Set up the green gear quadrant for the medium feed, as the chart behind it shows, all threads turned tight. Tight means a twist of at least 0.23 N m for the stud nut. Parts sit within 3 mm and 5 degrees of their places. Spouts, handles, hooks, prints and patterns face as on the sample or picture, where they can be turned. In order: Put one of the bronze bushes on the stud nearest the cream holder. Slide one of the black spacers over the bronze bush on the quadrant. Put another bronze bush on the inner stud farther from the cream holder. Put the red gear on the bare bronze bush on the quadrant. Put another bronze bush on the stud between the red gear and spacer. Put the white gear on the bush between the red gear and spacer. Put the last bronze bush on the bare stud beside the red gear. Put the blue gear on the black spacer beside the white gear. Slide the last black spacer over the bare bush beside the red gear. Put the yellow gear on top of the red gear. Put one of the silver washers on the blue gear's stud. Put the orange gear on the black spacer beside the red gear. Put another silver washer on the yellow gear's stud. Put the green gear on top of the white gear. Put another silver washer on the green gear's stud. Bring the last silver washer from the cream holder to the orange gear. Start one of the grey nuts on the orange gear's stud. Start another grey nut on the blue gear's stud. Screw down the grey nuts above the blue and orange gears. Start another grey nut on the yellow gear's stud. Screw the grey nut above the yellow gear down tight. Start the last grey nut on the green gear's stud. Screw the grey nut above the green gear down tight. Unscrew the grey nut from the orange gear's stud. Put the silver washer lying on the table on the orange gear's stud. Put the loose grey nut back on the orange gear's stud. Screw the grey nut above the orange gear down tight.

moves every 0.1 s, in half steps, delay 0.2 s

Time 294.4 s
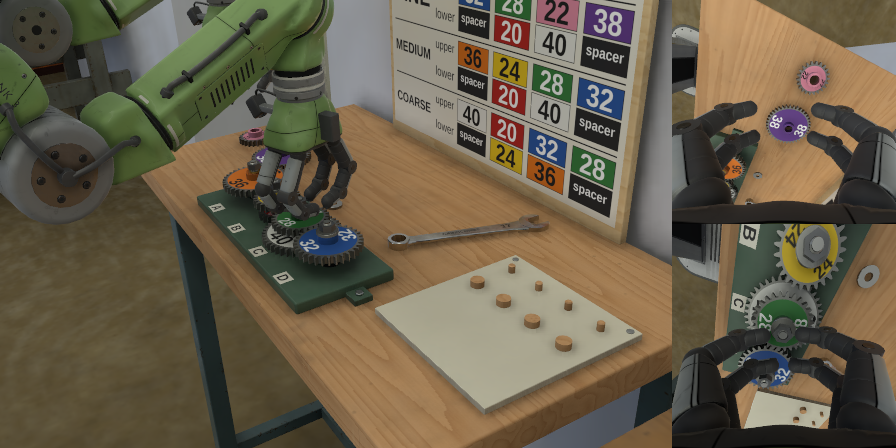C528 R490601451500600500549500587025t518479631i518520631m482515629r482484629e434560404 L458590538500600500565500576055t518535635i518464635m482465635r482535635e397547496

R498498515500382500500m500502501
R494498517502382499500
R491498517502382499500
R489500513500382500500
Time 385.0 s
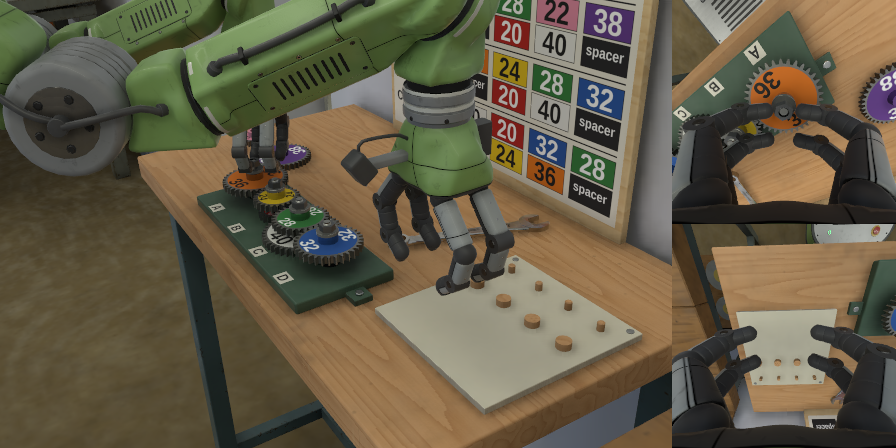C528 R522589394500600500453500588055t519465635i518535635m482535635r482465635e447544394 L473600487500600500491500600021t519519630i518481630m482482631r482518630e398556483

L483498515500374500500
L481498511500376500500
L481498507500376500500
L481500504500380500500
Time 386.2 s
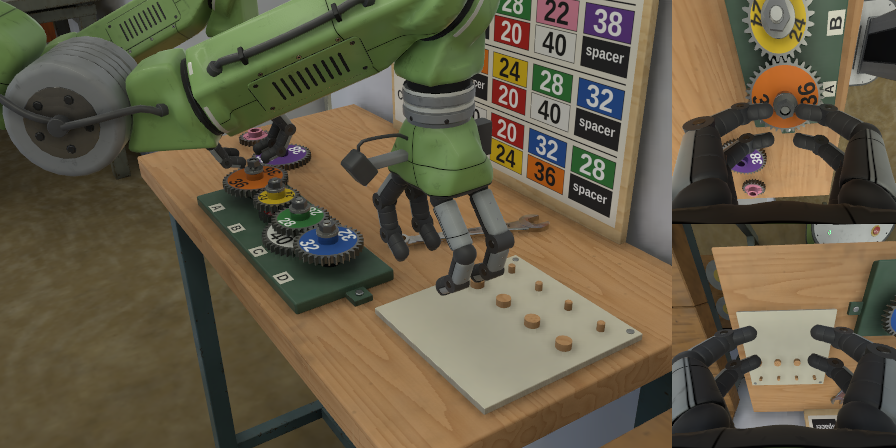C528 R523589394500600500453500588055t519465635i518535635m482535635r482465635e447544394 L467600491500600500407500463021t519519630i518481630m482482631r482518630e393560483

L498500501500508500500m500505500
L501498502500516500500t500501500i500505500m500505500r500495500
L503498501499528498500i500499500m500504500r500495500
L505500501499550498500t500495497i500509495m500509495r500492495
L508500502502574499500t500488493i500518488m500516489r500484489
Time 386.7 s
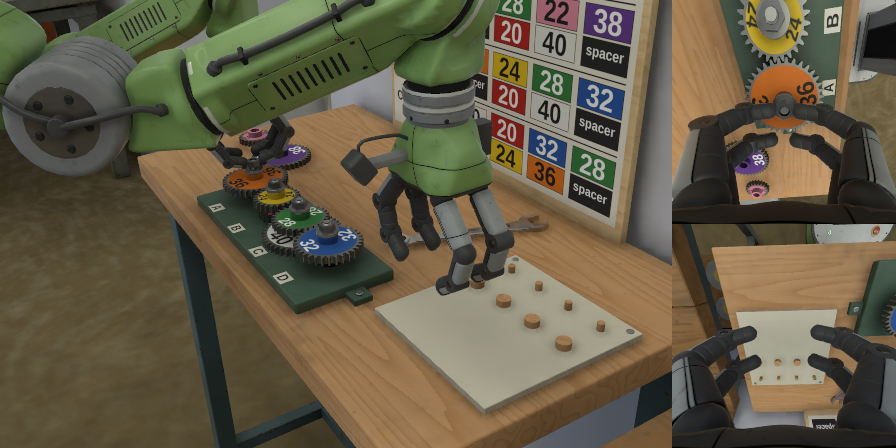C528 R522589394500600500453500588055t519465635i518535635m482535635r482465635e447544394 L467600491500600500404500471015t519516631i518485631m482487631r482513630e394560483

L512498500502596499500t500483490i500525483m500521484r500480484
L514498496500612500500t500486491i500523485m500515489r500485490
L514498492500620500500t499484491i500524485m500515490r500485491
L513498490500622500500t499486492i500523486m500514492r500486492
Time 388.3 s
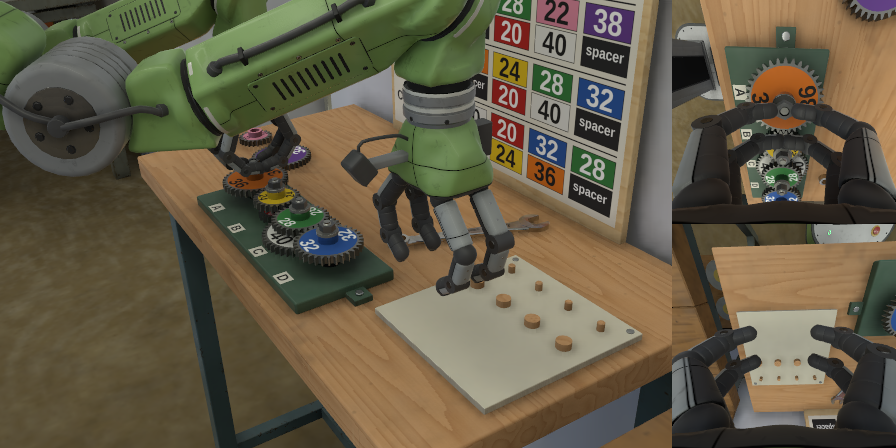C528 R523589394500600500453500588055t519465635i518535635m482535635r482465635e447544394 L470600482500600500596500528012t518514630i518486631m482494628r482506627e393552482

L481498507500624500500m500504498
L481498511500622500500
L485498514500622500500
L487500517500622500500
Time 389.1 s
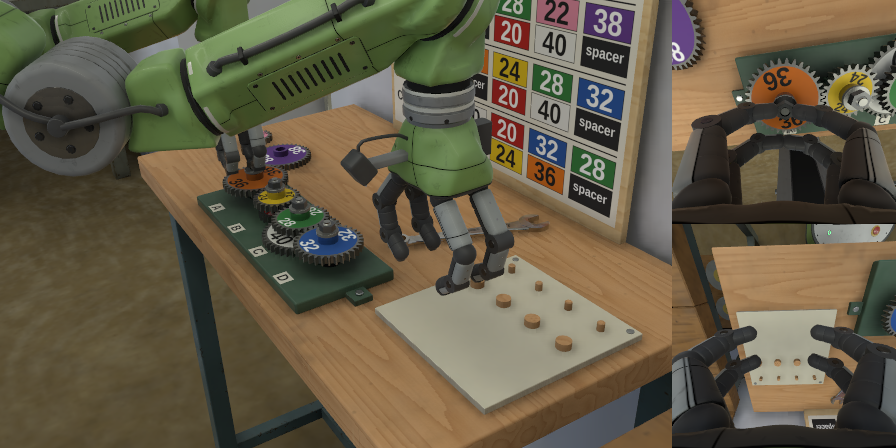C528 R522589394500600500453500588055t519465635i518535635m482535635r482465635e447544394 L464601486500600500512500401012t518514631i518486631m482494628r482506627e387547482

L500500507500546500500
hold
hold
hold
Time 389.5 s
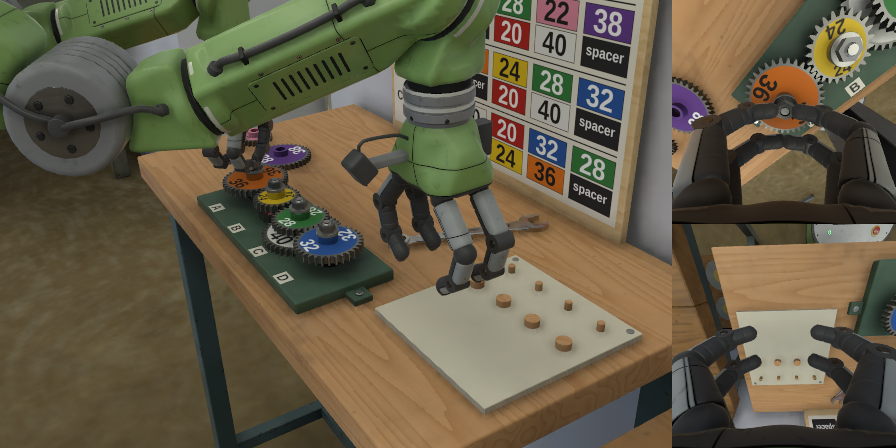C528 R523589394500600500453500588055t519465635i518535635m482535635r482465635e447544394 L464601488500600500465500406012t518514631i518487631m482494628r482506627e388545482

L497498499500496500500t500496498i500506497m500502499r500498499
L497498499500490500500t500501500i500501500m500501500r500499500
L496498498500476500500i500499500m500499500r500501500
L496500493499456498500t500502500i500498500m500498500r500502500
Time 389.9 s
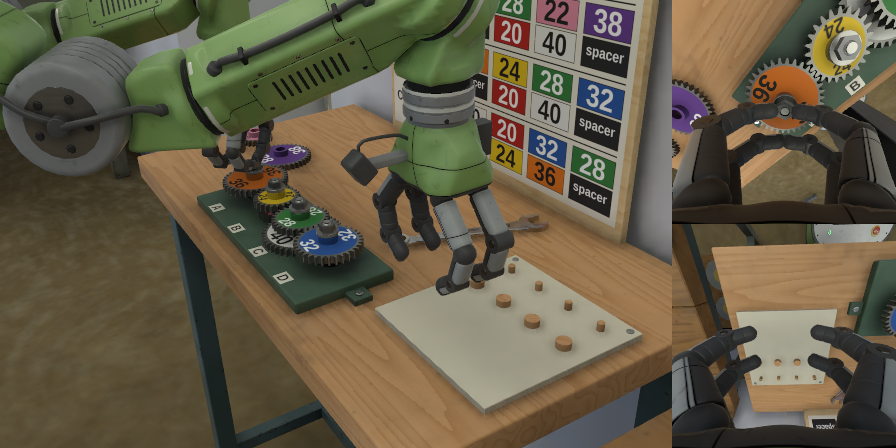C528 R522589394500600500453500588055t519465635i518535635m482535635r482465635e447544394 L464600488500600500468500405013t518515631i518486631m482494628r482507628e388546482

L497500488499424498500t500502500i500498500m500497500r500502500
L500500484500394500500t500503500i500497500m500497500r500503500
L503498482500378500500t500505500i500495499m500491501r500508501
L506498483500374500500t500503500i500495499r500508502
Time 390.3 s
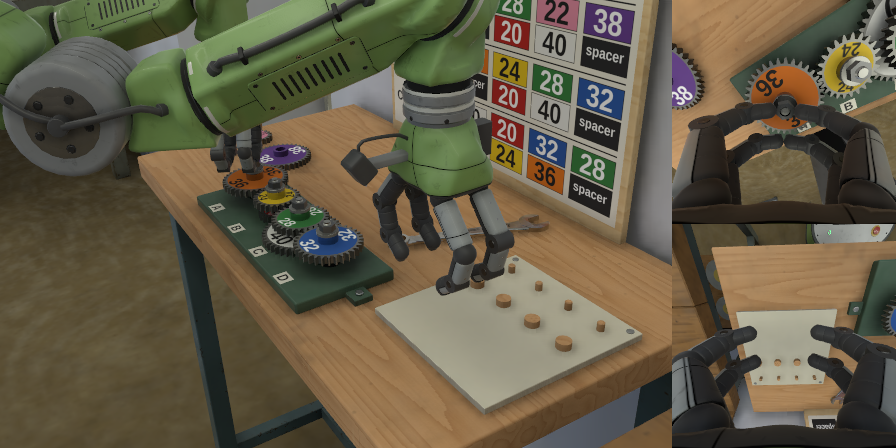C528 R522589394500600500453500588055t519465635i518535635m482535635r482465635e447544394 L464601486500600500517500401019t518518631i518484631m482491628r482509628e387548482

L510498485500374500500t500500499i500498499m500492501r500507502
L512500488500374500500t500498500i500501500m500496502r500504502e518506499
L515500493499372498500r500503501e518502499
L517498497499374498500m500499501
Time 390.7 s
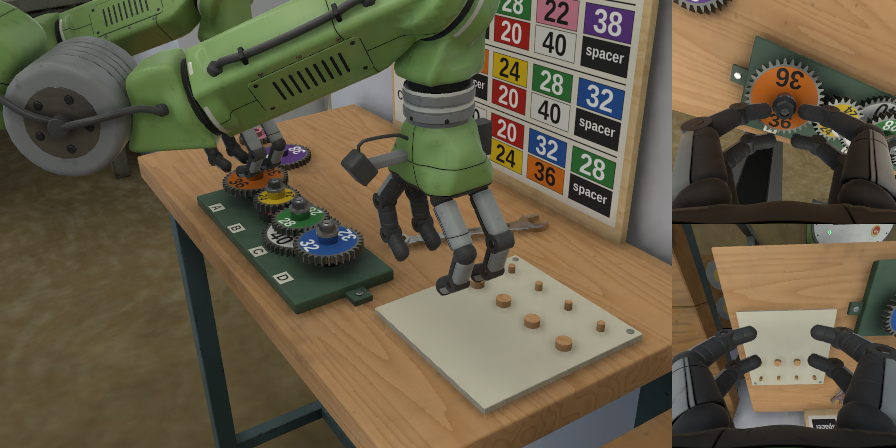C528 R523589394500600500453500588055t519465635i518535635m482535635r482465635e447544394 L466601483500600500587500451024t518520630i518480630m482483630r482517630e390550482

L517498501500374500500
L516498504500374500500
L515500510500374500500
L512498512499374498500
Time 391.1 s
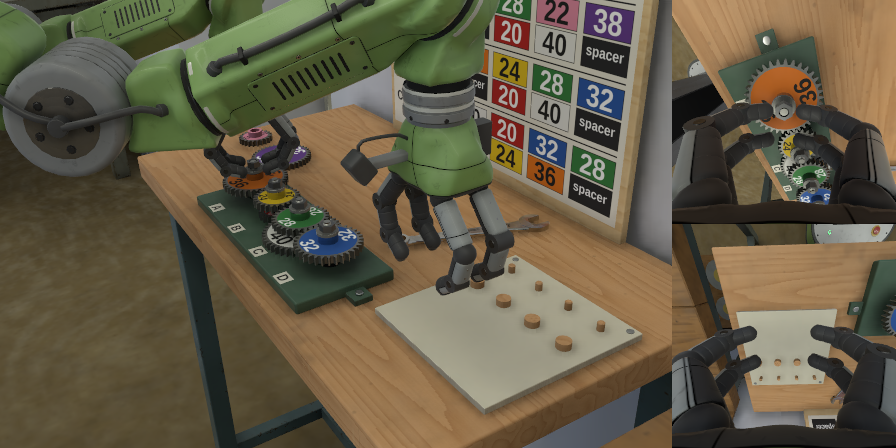C528 R522589394500600500453500588055t519465635i518535635m482535635r482465635e447545394 L470600483500600500593500538022t518519631i518482631m482482631r482518630e394552482

L509498515499374498500
L506500517500374500500
L501500518500374500500
L498498520500374500500
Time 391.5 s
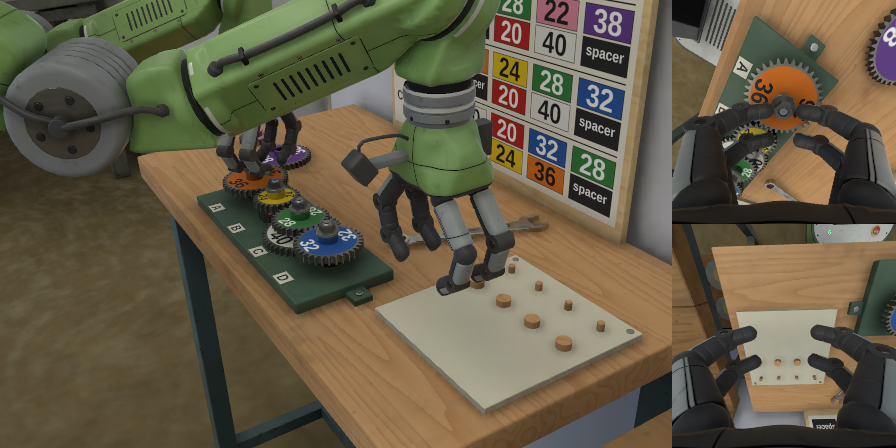C528 R522589394500600500453500588055t519465635i518535635m482535635r482465635e447545394 L473601485500600500529500596022t518519631i518482631m482482631r482519630e397554482

L492498519500372500500
L490498518500374500500
L486500515500374500500
L482498513500374500500
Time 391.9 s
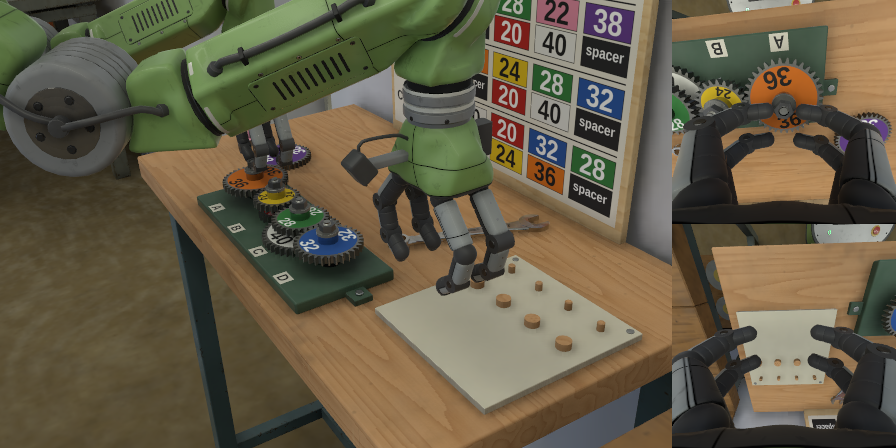C528 R523589394500600500453500588055t519465635i518535635m482535635r482465635e447545394 L472601489500600500444500583022t518519631i518482631m482482631r482519630e397556483

L479500508500374500500
L480500505500376500500
L482500501500390500500
L486498499500410500500
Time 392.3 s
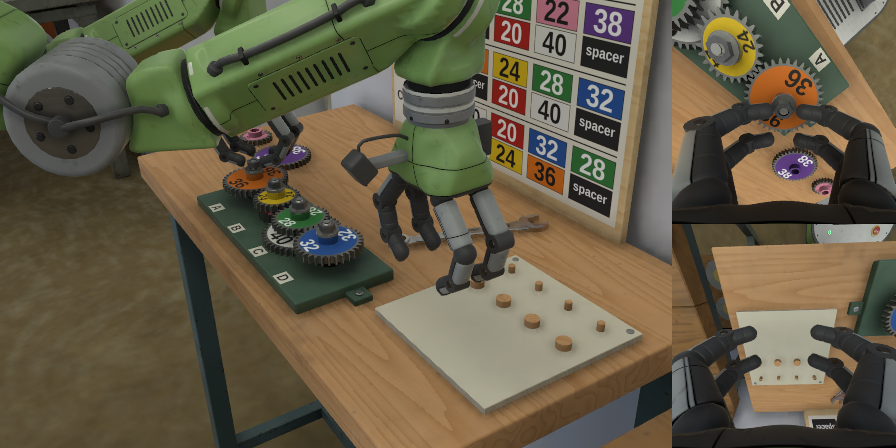C528 R522589394500600500453500588055t519465635i518535635m482535635r482465635e447545394 L469601491500600500400500508022t518519631i518482631m482482631r482519630e395559483

L490498499500448500500
L495498499500480500500
hold
hold
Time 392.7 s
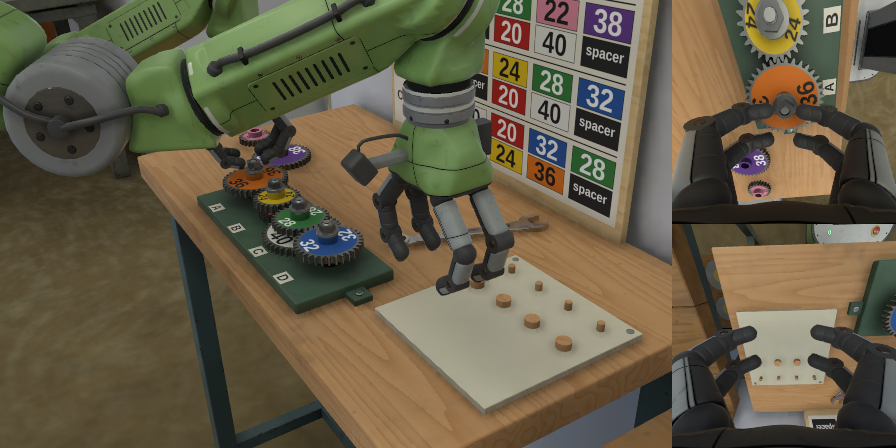C528 R522589394500600500453500588055t519465635i518535635m482535635r482465635e447545394 L467600491500600500406500466022t518519631i518482631m482482631r482519630e393560483

L498500501500504500500t500497500i500503500m500503500r500497500
L498500501500508500500t500494500i500505500m500505500r500495500
L501500502499516498500i500505500m500505500
L501498502499528498500t500496500i500505500m500505500r500495500
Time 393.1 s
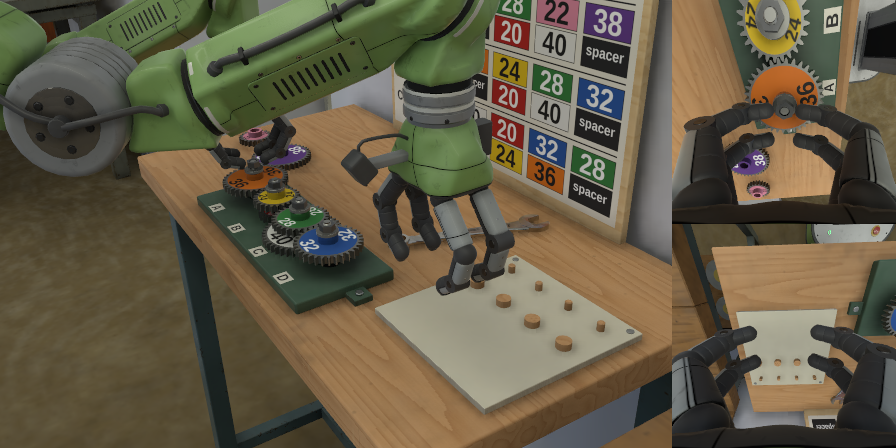C528 R523589394500600500453500588055t519465635i518535635m482535635r482465635e447545394 L467601491500600500405500469017t518516631i518484631m482484631r482517630e393560483

L505498501500550500500t500502499i500500499m500504500r500495500
L510500501502574499500t500495496i500510494m500509495r500492495
L513500499500596500500t500489491i500519487m500516488r500484489
L514498496500612500500t500484490i500524484m500520485r500481485
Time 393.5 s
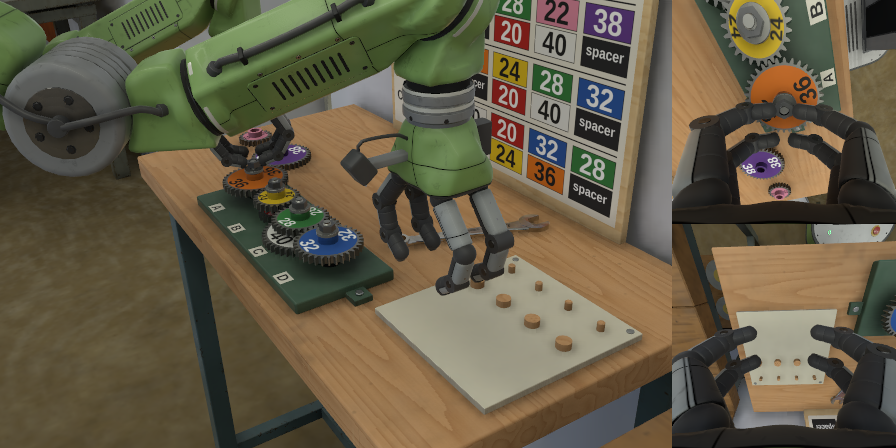C528 R522589394500600500453500588055t519465635i518535635m482535635r482465635e447545394 L468601491500600500400500502014t518515631i518485630m482490630r482510630e395559483

L514498492500620500500t500486491i500522485m500514490r500486490
L512498488502622499500t501485491i500523486m500514491r500486492
L508498486500622500500t501486492i500522487m500513493r500487493
L505498485500622500500i500521488m500512493r500488494
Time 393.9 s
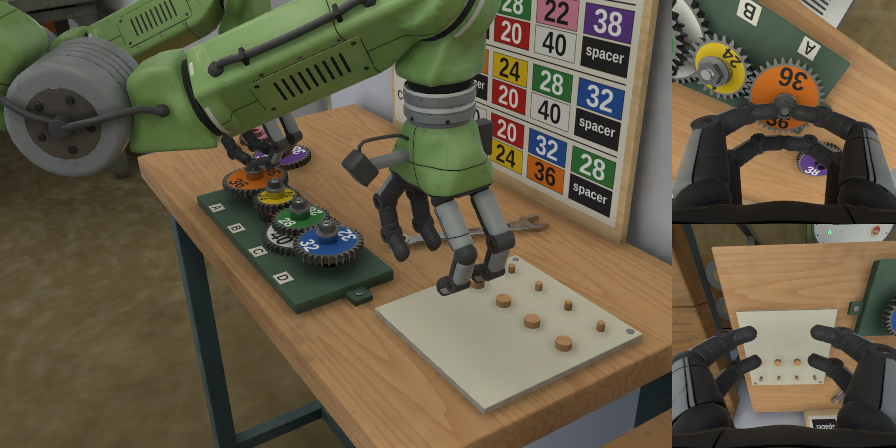C528 R523589394500600500453500588055t519465635i518535635m482535635r482465635e447545394 L472601489500600500433500574012t518514630i518486630m482495626r482506626e397557483

L501498483500622500500t500488493i500519489m500511494r500490495
L497498483500622500500t500490494i500518490m500509495r500492496
L492500484500622500500t500491495i500516491m500507496r500493497
L489500486500622500500t500492495i500514492m500506497r500495497
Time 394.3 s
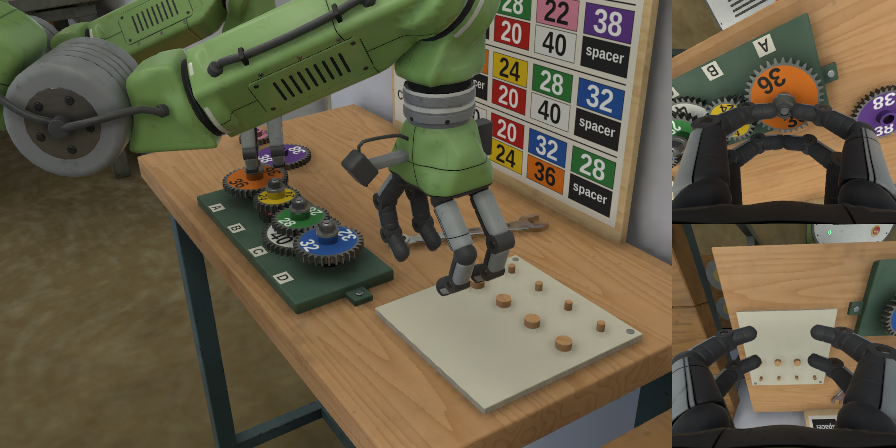C528 R523589394500600500453500588055t519465635i518535635m482535635r482465635e447545394 L473601486500600500513500599012t519514631i518486631m482495627r482506627e397555482

L486500488500622500500t500493496i500513493m500504497r500496498
L482500490500622500500i500512494m500504498r500497499
L480500493500622500500t500494497m500503498
L480500498500622500500i500511494r500498499
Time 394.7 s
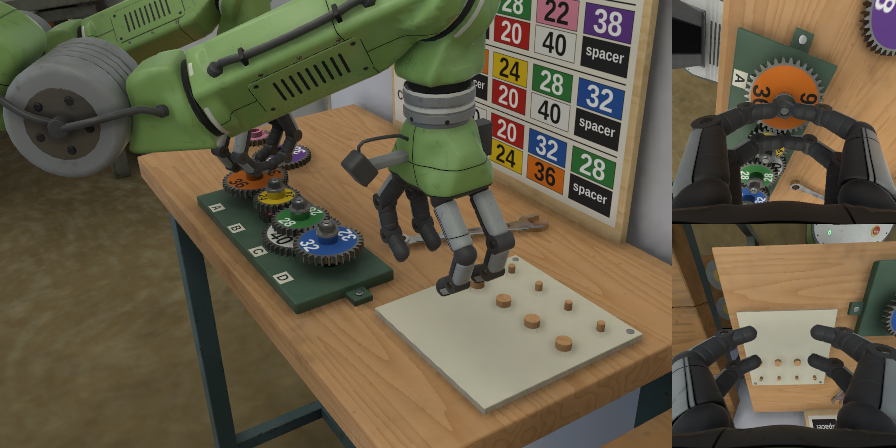C528 R522589394500600500453500588055t519465635i518535635m482535635r482465635e447545394 L471601483500600500584500555012t519514631i518486631m482494628r482506627e395553482

L479500501500622500500m500503498
L480498505500622500500
L480498510500622500500
L482500513500622500500
